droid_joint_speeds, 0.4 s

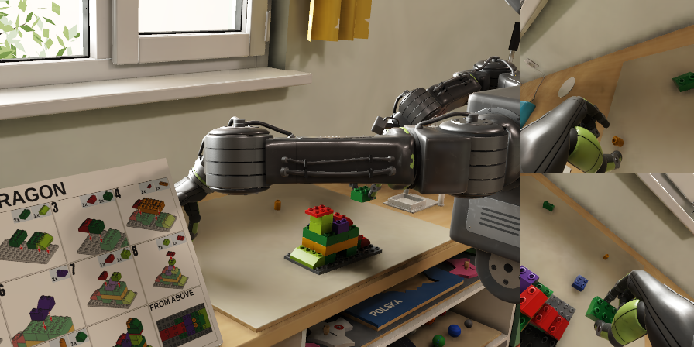R joints 95 34 -98 128 54 -88 98, 421 -77 118, 0 0 -100, 100 -3 0, 15, tips 15 26 124, 16 67 125, 6 44 64, -10 41 57, -21 41 52. L joints 86 52 -99 96 48 -78 94, 563 326 55, 1 0 -100, -76 -65 -1, 26, tips 15 -19 124, 15 -75 125, 6 -44 74, -10 -40 66, -21 -39 60. Torso joints 307. Base. Camera -398 1085 558, 67 -69 -28, -70 -71 6

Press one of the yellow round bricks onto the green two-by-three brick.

[0.11, -0.87, 0.20, -0.45, 0.30, -0.33, 0.30, 1.00, 0.000, 0.000, 0.000, 0.000, 0.000, 0.000, 0.000, 0.002, -0.003, 0.000, 0.003, -0.002, -0.001, 0.002, -0.002, -0.01, 0.00, 0.00, 0.00, -0.01, 0.01, 0.01, 0.73, 0.000, 0.000, 0.000, 0.000, 0.000, 0.000, 0.000, 0.000, 0.000, 0.000, 0.000, 0.000, 0.000, 0.000, 0.000, 0.005, 0.000, 0.000, 0.000]
